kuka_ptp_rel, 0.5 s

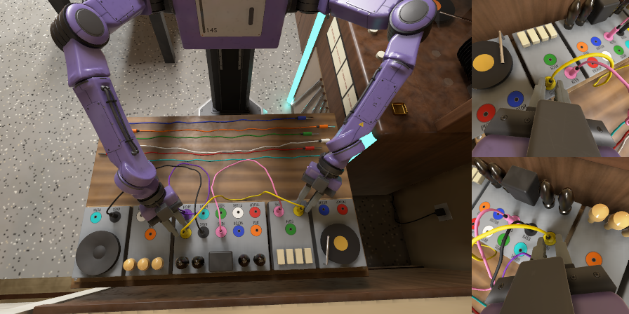R joints 114 21 32 69 -15 -24 -25, 723 -158 83, 52 38 -77, 58 -81 -1, 22. L joints 112 46 46 91 -70 -21 8, 665 204 83, 58 -40 -71, -57 -82 0, 22. Torso joints 696. Base. Camera 798 -11 802, -37 2 -93, 3 100 2

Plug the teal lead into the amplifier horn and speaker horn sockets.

R: PTP_REL {A1 17.89, A2 -1.21, A3 -6.95, A4 6.33, A5 -0.02, A6 -27.53, A7 5.47}
R: GRIP(22.5)
L: PTP_REL {A1 17.97, A2 1.05, A3 -2.82, A4 6.83, A5 8.62, A6 -31.04, A7 -2.64}
